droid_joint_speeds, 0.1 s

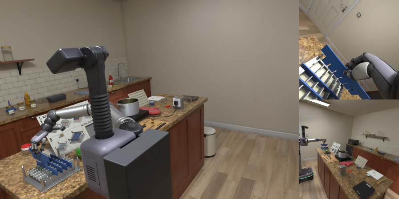R joints 104 28 72 68 -35 -60 -67, 567 5 160, 3 13 -99, -1 99 13, 0, tips 12 35 104, 18 45 105, 5 45 105, -9 36 47. Torso joints 826. Base. Camera -480 450 657, 56 -79 -26, -82 -56 -8

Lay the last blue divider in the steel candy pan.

[-0.12, -0.01, -0.06, 0.02, 0.00, 0.13, -0.09, 1.00, 0.000, 0.000, 0.000, 0.000, 0.000, 0.000, 0.000, 0.000, 0.000, 0.000, 0.000, 0.000, 0.000, 0.000, 0.000, 0.00]
